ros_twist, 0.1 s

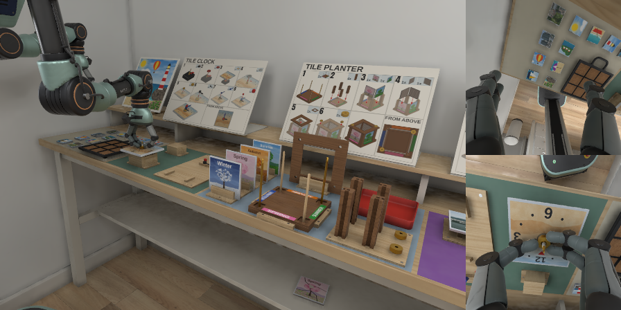R 424 -250 882, 0 0 -100, 13 99 0, 11, tips 0 -16 130, 12 12 131, -12 12 131. L 625 161 1045, 0 0 -100, 0 -100 0, 126, tips 0 75 145, 12 -74 147, -12 -74 147. Base. Camera -519 -833 1207, 92 24 -31, 26 -96 4

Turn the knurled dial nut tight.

right_twist: {linear: {x: 0.004, y: -0.006, z: 0.003}, angular: {x: 0.00, y: 0.00, z: -2.02}}
right_gripper: {position: 0.000}
right_thumb: {thumb_x: 0.000, thumb_y: 0.055, thumb_z: -0.028}
right_index: {index_x: 0.000, index_y: -0.037, index_z: -0.027}
right_middle: {middle_x: 0.000, middle_y: -0.046, middle_z: -0.017}
left_twist: {linear: {x: 0.000, y: 0.000, z: 0.000}, angular: {x: 0.00, y: 0.00, z: 0.00}}
left_gripper: {position: 0.126}
left_thumb: {thumb_x: 0.000, thumb_y: 0.000, thumb_z: 0.000}
left_index: {index_x: 0.000, index_y: 0.000, index_z: 0.000}
left_middle: {middle_x: 0.000, middle_y: 0.000, middle_z: 0.000}
cmd_vel: {linear: {x: 0.000, y: 0.000}, angular: {z: 0.00}}
